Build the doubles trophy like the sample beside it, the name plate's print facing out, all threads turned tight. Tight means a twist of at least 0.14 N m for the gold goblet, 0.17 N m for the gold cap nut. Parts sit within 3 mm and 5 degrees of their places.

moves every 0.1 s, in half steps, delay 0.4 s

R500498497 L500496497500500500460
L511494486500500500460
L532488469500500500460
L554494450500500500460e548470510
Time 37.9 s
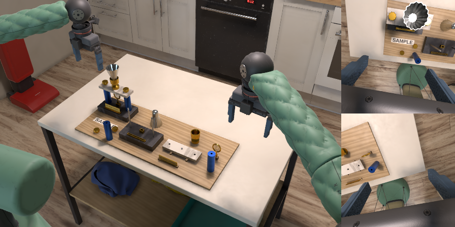C540 R555687453500600500579500439110e582652331 L419678540500600500580500439110e299645505

L567510436500500500460e557466511
L575522429500500500464e563470513
L575528429e569472515
L574532431e572474515
L571534431e575476515
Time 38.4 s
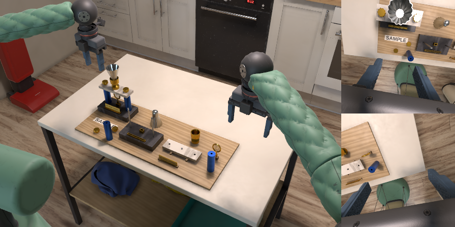C540 R555687453500600500579500439110e582652331 L429679530500600500580500439039e306639506

L570536433e577480514
L573538432e583482514
L571542434e586484513
L569544434e587486512
L567546436e590488511
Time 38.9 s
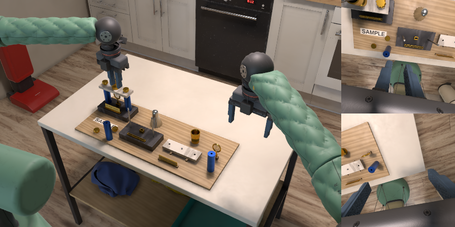C540 R555687453500600500579500439110e582652331 L450688512500600500580500439023e323632509

L566548437e593494511
L566552437e597498509
L563556438e598502508
L561558441e598506508
L557562446e596512506
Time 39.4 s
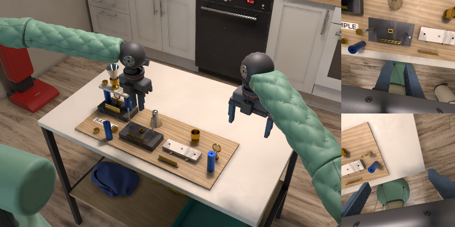C540 R556687453500600500579500439110e582652331 L470701494499600500580500440023e346627510

L551568451e594518507
L542572459e582524508
L526562472
L511546486
L501526496
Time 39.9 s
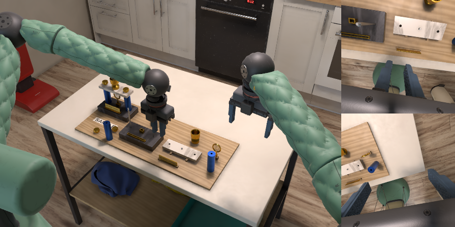C540 R556687453500600500579500439110e582652331 L487719478499600500580501439023e370627511

L498508499
hold
hold
hold
hold
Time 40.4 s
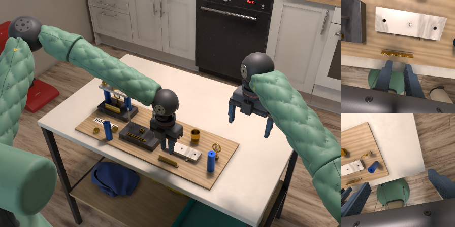C540 R555687453500600500579500439110e582652331 L491731475500600500580500440023e379630512

hold
L494496501
hold
L496496499
hold
hold
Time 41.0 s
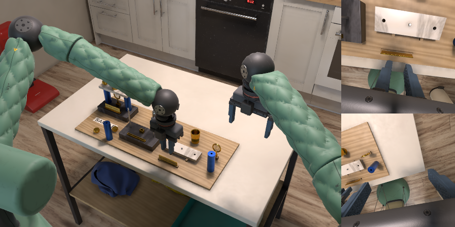C540 R556687453500600500579500439110e582652331 L491731475500600500580500439023e379630512

L497504500500520500500
L499510502501544498500e511530516
L498514503501560498500e512536517
L499514502500572500500e508544522
L497516500500576500500e509548525
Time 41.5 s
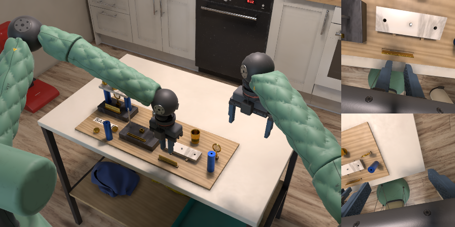C540 R556687453500600500579500439110e582652331 L491731475500600500576500434023e378631513

L499514502500576500500e507546523
L497514500500578500500e508546522
L497516500500576500500e508544519
L497516500500576500500e509542517
L499514502500570500500e509540517
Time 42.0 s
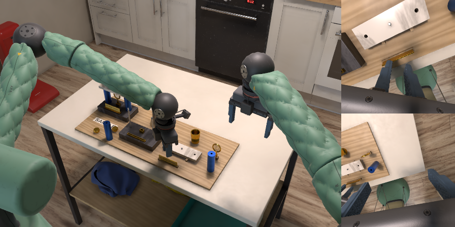C540 R556687453500600500579500439110e582652331 L491736475500600500519500402023e378641518

L497518500500556500500e509536515
L498524499500540500500e511532511
L498526499500520500500e513528510
L498522499e512522507
L496514499e509516505
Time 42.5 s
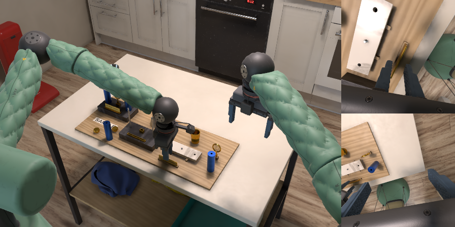C540 R556687453500600500579500439110e582652331 L491741476500600500455500411023e379649522

Le505510504
hold
hold
L498498499500502500476
hold
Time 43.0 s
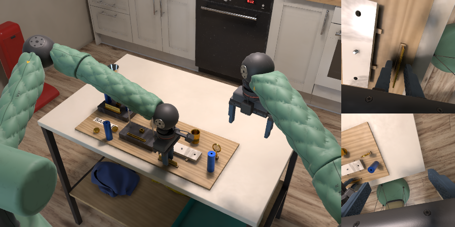C540 R556687453500600500579500439110e582652331 L491746476500600500447500415023e380653523

hold
hold
hold
hold
L497470500
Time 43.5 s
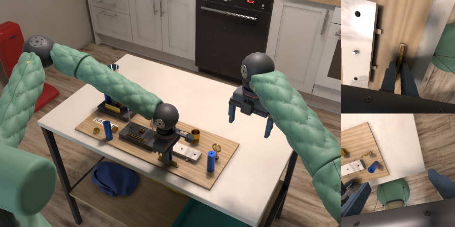C540 R556687453500600500579500439110e582652331 L491746476500600500446500416002e380653523

L495444504500500497500
L476436522504500495500e458480498
L451446540506500495500e434482500
L434460555508500493500e414496504
L427478565509500492500e404510506
L423490570509500492500e399518506
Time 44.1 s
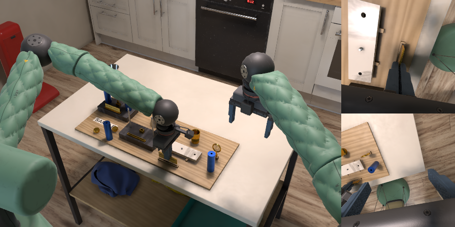C540 R556687453500600500579500439110e582652331 L490739477501600500446501416002e374649522

L426494566511500493500
L432500559509498495500
L442504549506500495500
L457506535505500496500e453520499
L474506520e480510500
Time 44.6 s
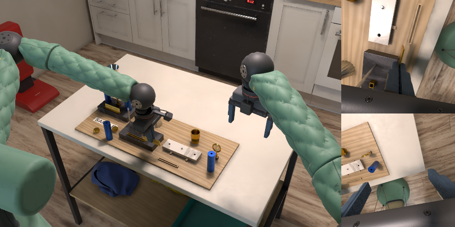C540 R555687453500600500579500439110e582652331 L472732493508599508447511416002e346650523

L488502509
hold
hold
hold
hold
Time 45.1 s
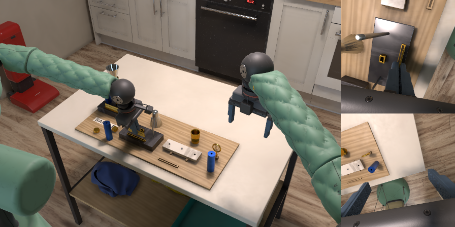C540 R555687453500600500579500439110e582652331 L460734504511599513447517417002e332654522

hold
L500496497
hold
L501496498
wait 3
L500510497502500501500
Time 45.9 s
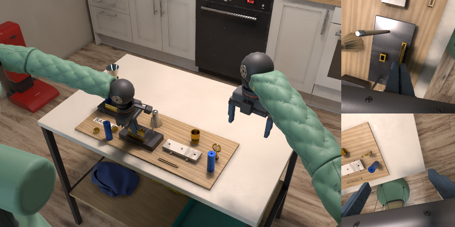C540 R555687453500600500579500439110e582652331 L460733504511599513448517417002e333654522

L500520497505498504500
L500518497
L498508499
L497504498
L497502498
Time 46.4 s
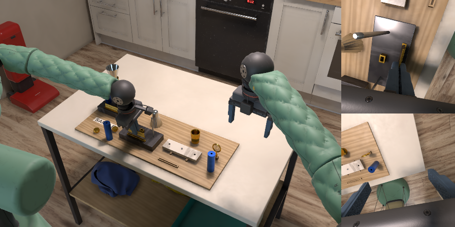C540 R555687453500600500579500439110e582652331 L460736504510598515448518417002e335655523

L497502498
L494502498
hold
L493504499499500502500
L494504498492500507500
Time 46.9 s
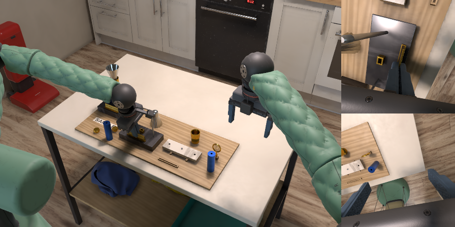C540 R555687453500600500579500439110e582652331 L460737503510598515448518417002e335655523

L496506499489502511500
L500506500486502515500e532502507
L501502498485500513500
L501500498490500510500
L500504500495500506500
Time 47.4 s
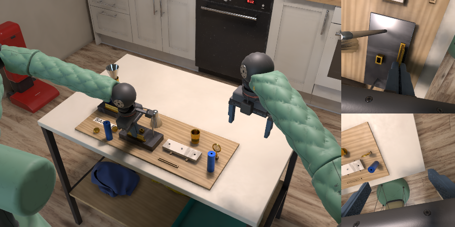C540 R555687453500600500579500439110e582652331 L460738504506599510447512416002e336656524

hold
hold
hold
L498492499511500493500
L500480497518500486500
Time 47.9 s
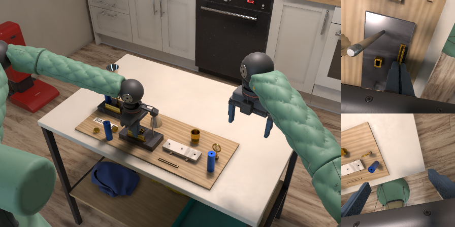C540 R555687453500600500579500439110e582652331 L460739504498600501447500415002e339656524

L500472497518500483500e486486492
L500474497514500485500
L500484497
hold
hold
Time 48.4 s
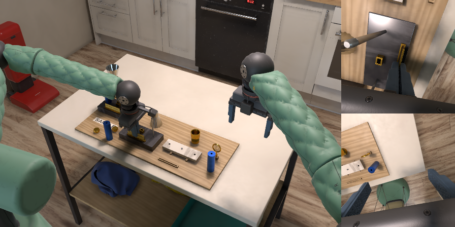C540 R555687453500600500579500439110e582652331 L460736504506599511447513416002e336654523

hold
hold
hold
L498504499
L498512499503500500500
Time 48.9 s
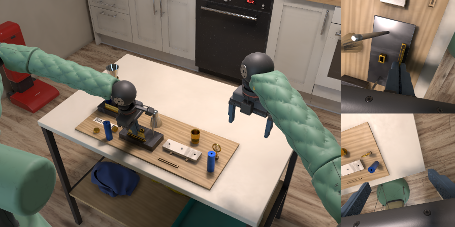C540 R556687453500600500579500439110e582652331 L460735503509599514448517417002e335653522

L498512499
L498508499
L498504499
L498502499
L496502499
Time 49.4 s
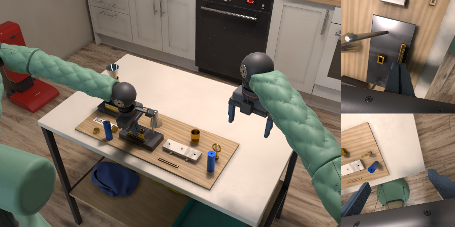C540 R555687453500600500579500439110e582652331 L460737503509598515448518417002e335654523

L494502498
L494502498
L493504499499500502500
L494504498492500507500
L496504499489500511500
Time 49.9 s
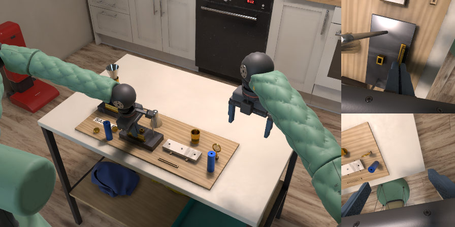C540 R555687453500600500579500439110e582652331 L460737503510598516448518417002e335655523

L500504500485500513500
L501502498485500513500
L501502498490500510500
L500504500495500506500
hold
